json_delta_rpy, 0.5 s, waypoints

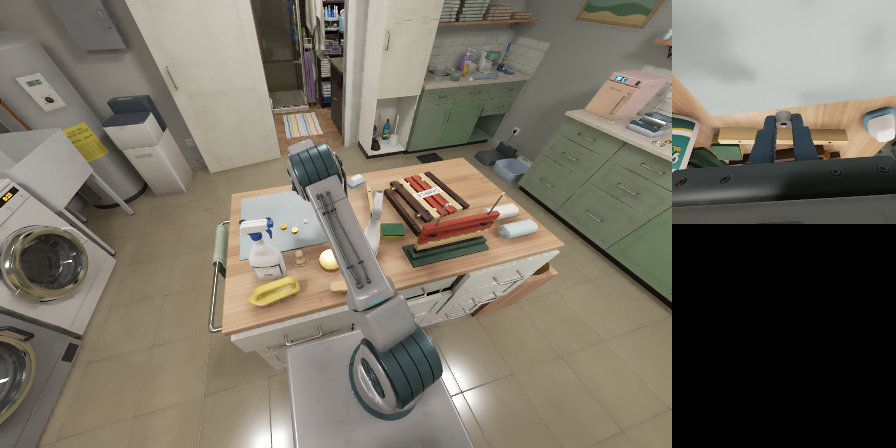R 687 -27 96, -2 -50 -87, 100 -4 0, 16. Base. Head -14 48. Camera 0 132 726, 65 -16 -74, -24 -97 0

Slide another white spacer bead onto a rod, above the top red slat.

{"arm": {"position": {"x": -52.7, "y": -144.2, "z": 140.0}, "rotation": {"roll": 13.4, "pitch": -0.3, "yaw": 29.3}, "grip": 0.08}}
